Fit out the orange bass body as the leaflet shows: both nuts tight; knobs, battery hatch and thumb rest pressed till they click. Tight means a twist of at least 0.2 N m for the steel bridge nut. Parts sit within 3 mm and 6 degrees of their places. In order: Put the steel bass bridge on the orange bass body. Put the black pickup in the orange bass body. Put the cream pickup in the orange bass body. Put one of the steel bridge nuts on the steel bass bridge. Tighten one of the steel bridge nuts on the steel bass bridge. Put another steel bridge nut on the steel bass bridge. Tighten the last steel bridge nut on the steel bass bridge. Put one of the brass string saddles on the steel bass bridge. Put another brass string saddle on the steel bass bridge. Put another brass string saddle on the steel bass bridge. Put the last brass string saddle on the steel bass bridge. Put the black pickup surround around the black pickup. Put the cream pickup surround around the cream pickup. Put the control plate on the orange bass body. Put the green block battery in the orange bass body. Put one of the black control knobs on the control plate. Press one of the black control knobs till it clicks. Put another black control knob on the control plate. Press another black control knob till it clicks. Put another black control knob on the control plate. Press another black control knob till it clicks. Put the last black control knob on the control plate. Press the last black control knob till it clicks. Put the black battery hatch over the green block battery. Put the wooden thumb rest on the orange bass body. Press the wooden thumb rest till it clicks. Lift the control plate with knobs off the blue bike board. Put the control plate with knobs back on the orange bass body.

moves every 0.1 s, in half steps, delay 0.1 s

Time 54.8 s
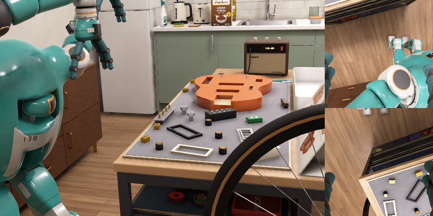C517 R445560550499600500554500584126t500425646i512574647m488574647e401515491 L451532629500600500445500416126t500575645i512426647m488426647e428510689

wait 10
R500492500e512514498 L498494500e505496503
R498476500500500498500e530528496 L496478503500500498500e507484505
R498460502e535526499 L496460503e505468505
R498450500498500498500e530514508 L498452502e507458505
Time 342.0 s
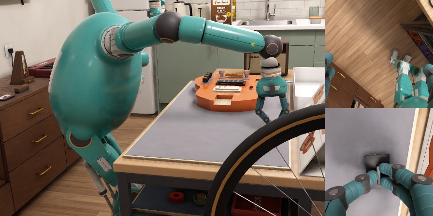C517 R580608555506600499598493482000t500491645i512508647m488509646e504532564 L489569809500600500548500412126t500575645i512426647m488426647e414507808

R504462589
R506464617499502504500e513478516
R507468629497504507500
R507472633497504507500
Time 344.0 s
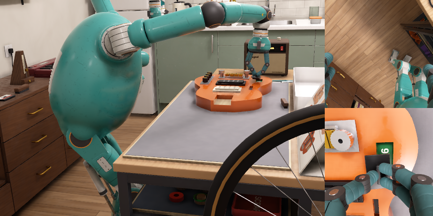C517 R594596674491599495596507473000t500491645i512508647m488509646e542531629 L489569809500600500548500412126t500575645i512426647m488426647e414507808

hold
hold
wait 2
R502500498
hold
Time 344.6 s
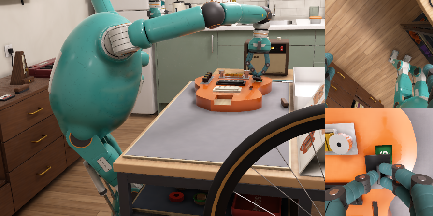C517 R594596674492600495596506473000t500491645i512508647m488509646e542530628 L489569809500600500548500412126t500575645i512426647m488426647e414507808

hold
hold
R500500502
R503502505502502500500
R506502507
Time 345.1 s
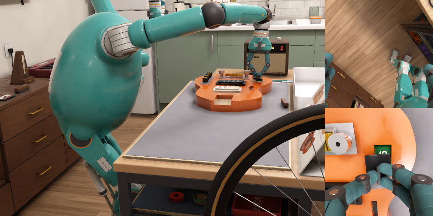C517 R595596675492600496596506473000t500491645i512508647m488509646e542531629 L489569809500600500548500412126t500575645i512426647m488426647e414507808

R508504509502502500500
R508504509502502500500
R508504509502502500500
R506504507502502500500
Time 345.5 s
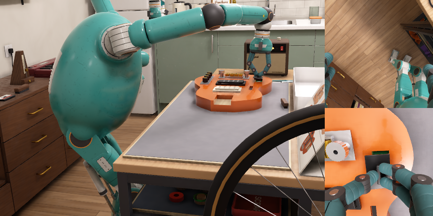C517 R597597676492600497596507472000t500491645i512508647m488509646e543532631 L489569809500600500548500412126t500575645i512426647m488426647e414507808

R505506505
R505506503
R505504503
R507502503
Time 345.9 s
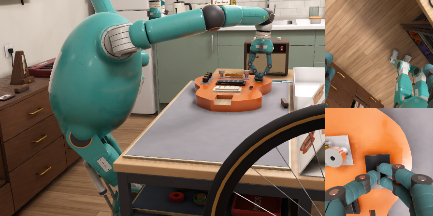C517 R598598677492600498596507471000t500491645i512508647m488509646e543533633 L489569809500600500548500412126t500575645i512426647m488426647e414507808

R507502503
R503502504502500498500
R500504502504500489500
R496506499504500481500e494474454
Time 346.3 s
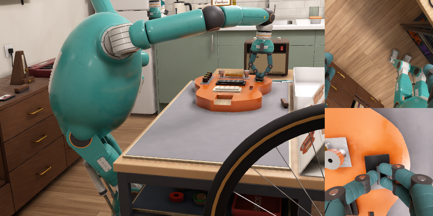C517 R598598678495600499596504471000t500491645i512508647m488508646e543533631 L489569809500600500548500412126t500575645i512426647m488426647e414507808

R493508497504500481500
R493506497505500485500
R496504499504500491500
R498500498
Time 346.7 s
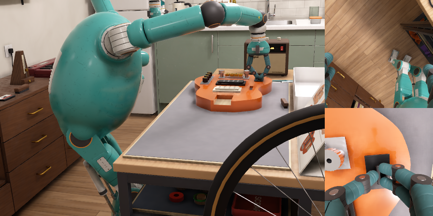C517 R597599677507600502596494471000t500491645i512508647m488509646e542529623 L489569809500600499548500412126t500575645i512426647m488426647e414507808

hold
hold
Rt500511494i500491496m500493497
Rt500505498i500496498m500497499
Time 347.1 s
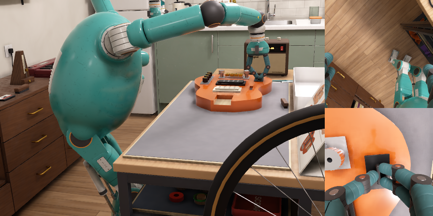C517 R597599677507600502596494471000t500491645i512508647m488509646e541529623 L489569809500600500548500412126t500575645i512426647m488426647e414507808

Rt500499500i500501500m500501500
Rt500498500i500502500m500501500
Rt500497500i500503500m500503500
Rt500496500i500504500m500504500
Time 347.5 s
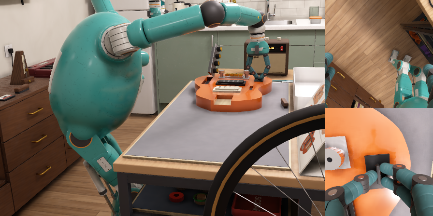C517 R597599677507600502596494471005t500489645i512510647m488511646e541529623 L489569809500600500548500412126t500575645i512426647m488426647e414507808

Rt500495500i500505500m500504500
hold
Rm500502500
R500498500
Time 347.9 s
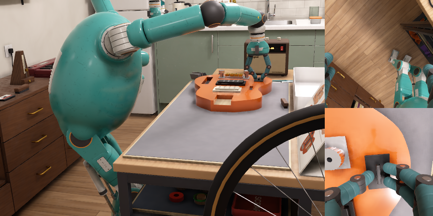C517 R597599677507600502596494471013t500484645i512515647m488514646e541529623 L489569809500600500548500412126t500575645i512426647m488426647e414507808

hold
hold
hold
R500504500496500501500
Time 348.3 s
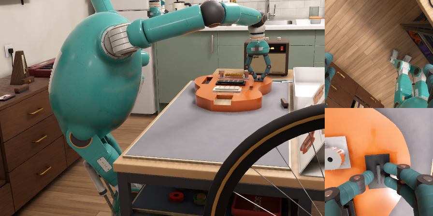C517 R597599677507600502596494471014t500484645i512515647m488515646e541529623 L489569809500600500548500412126t500575645i512426647m488426647e414507808

R500510502495500503500
R500518502495500503500
R500530500
R502532498t500499502
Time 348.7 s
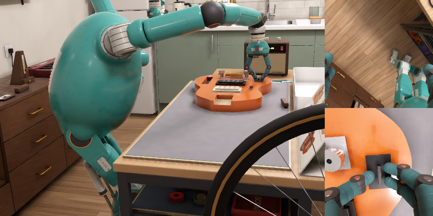C517 R597600677506600499596494471013t500485644i512515647m488515646e542530625 L488569809500600500548500412126t500575645i512426647m488426647e414507808

R502532498t500497502
Rt500501500i500496499m500497499
Rt500506498i500492497m500493498
Rt500510497i500489496m500490497
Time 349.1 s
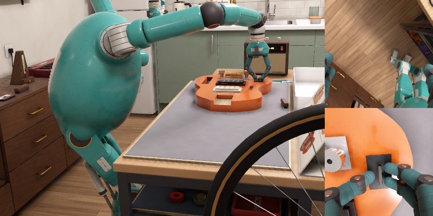C517 R596600677505600499596495471011t500486643i512515646m488513646e542530625 L488569809500600499548500412126t500575645i512426647m488426647e414507808

R504520497t500507498i500492497m500494498
R500506498t500498501i500501500m500501500
R497486496t500491503i500508502m500507502
R498466492t500491504
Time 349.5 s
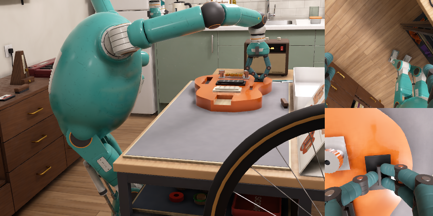C517 R597600677505600498596495472007t500488643i512512645m488512645e542530625 L489569809500600499548500412126t500575645i512426647m488426647e414507808

R505456464500482500500t500485503i500514502m500514502e491474475
R512464428500458502500t500481501i500519501m500519501e487482450
R515478407500436502500t500476500i500525500m500525500e488498433
R515488407500418502500t500478500i500523500m500522500e486502435
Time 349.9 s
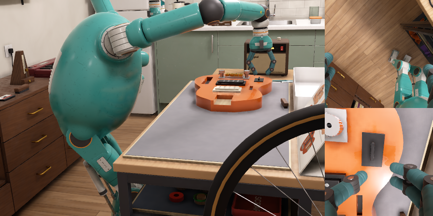C517 R599592664505600500600495499047t500467646i512531647m488531647e539526615 L489569809500600500548499412126t500575645i512426647m488426647e414507808

R514504411498410502500
R515502417498408502500m500508500
R513504418498408500500
R513510416498406500500i500501500 L500500500
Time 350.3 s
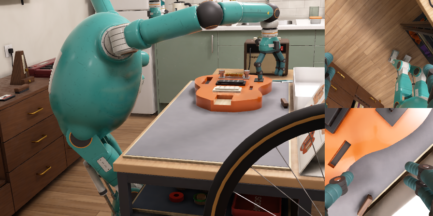C517 R602592646503600502579497561076t500453646i512546647m488546647e537530604 L489569809500600499548499412126t500575645i512426647m488426647e414507808

R515512413498406500500e493514469
R516516411498408502500e493514475
R515524407498420500500e492516473
R516534403498436500500
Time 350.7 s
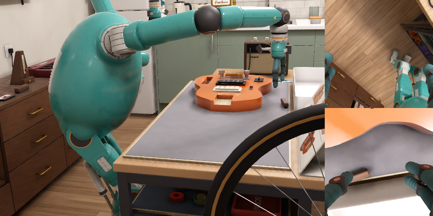C517 R605596627500600502526498596076t500453646i512546647m488546647e535533597 L489569809500600499548500412126t500575645i512426647m488426647e414507808

R512534422498460500500
R509534453
R504524481500496498500
hold
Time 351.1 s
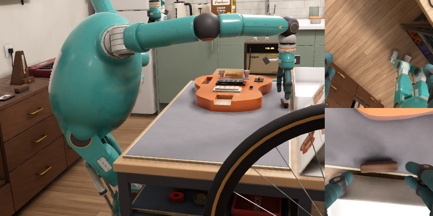C517 R607602615500600502509498600076t500453646i512546647m488546647e534537594 L489569809500600500548500412126t500575645i512426647m488426647e414507808

R500502498500500500500
hold
hold
hold
hold
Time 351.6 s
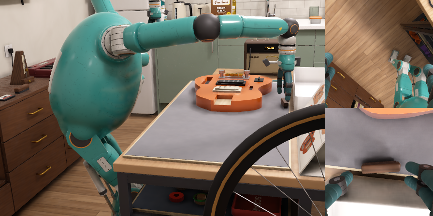C517 R607603615500600502509498600076t500453646i512546647m488546647e534538594 L489569809500600500548500412126t500575645i512426647m488426647e414507808

hold
R498500502
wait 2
R500514502t500501500i500499500m500499500
R501526504502498500500t500503500i500498500m500498500
